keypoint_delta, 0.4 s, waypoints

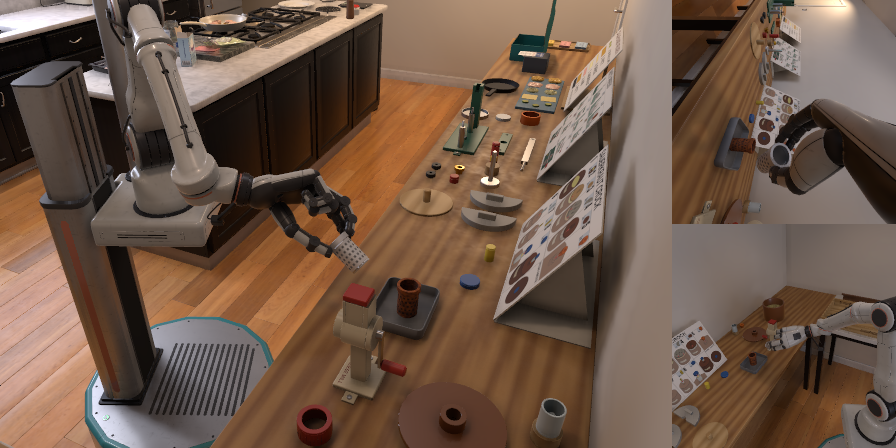R -3 604 911, 70 54 -47, 65 -20 73, 40, tips 21 33 176, 34 95 178, 9 95 178, -15 61 79, -31 60 72. Base. Camera 789, 0 53 85, 100 0 0

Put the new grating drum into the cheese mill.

R398594379557399505524412495t505536489i497481494m500485495r500500500l501499501 B500500500
